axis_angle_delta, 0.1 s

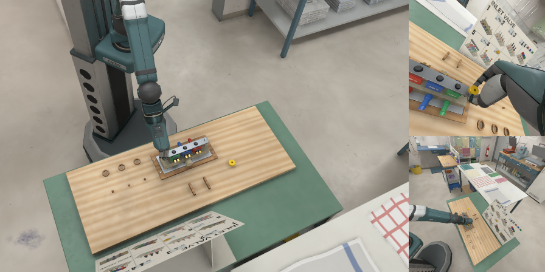R 461 -404 104, 7 1 -100, 62 -78 3, 11, tips 14 28 124, 15 65 125, 7 43 67. Base. Camera 791 -979 1264, -17 51 -84, 90 44 8

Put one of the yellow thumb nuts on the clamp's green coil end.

position: 0.0 0.0 0.0; rotation: 0.35 -0.50 -0.79 4.4; gripper: 1.2; thumb: -0.1 -0.1 0.0; index: 0.0 0.1 0.0; middle: 0.0 0.0 0.0
base: 0.0 0.0 0.0
